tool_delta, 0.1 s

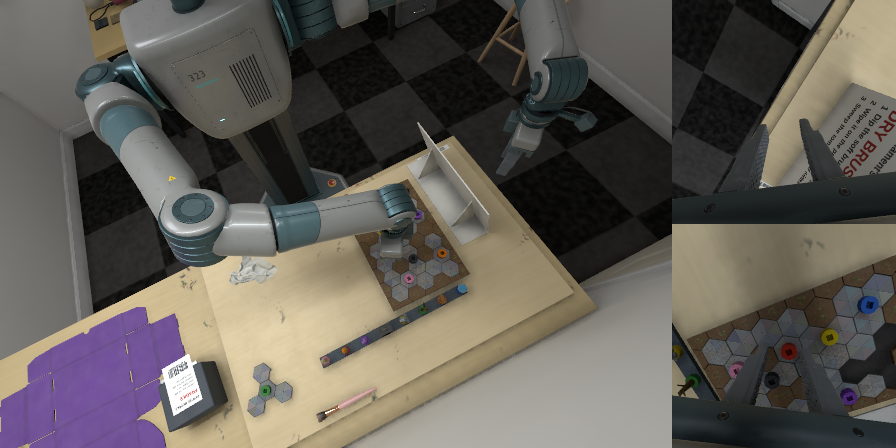R 36 787 250, 0 100 0, 10 0 100, 42. L 340 723 450, 0 100 -1, -41 -1 -91, 42. Base. Camera 1700, -13 91 38, 99 14 0

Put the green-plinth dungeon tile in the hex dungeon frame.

R532460488500500481500 L500500500 B500500500
